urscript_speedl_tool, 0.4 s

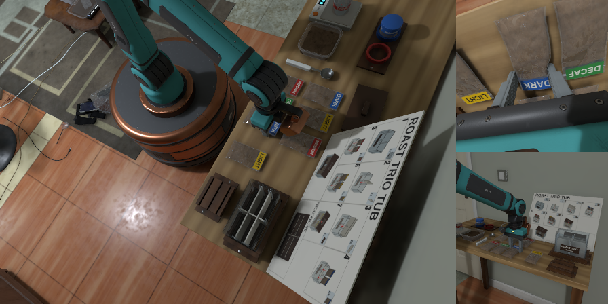R -28 847 403, 0 100 0, 53 0 85, 49. Camera 1640, -17 92 35, 98 18 0

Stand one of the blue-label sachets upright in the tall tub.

speedl(in_tool([-0.001, -0.002, 0.000, 0.00, 0.01, 0.00]), a=5)
rq_move(149)
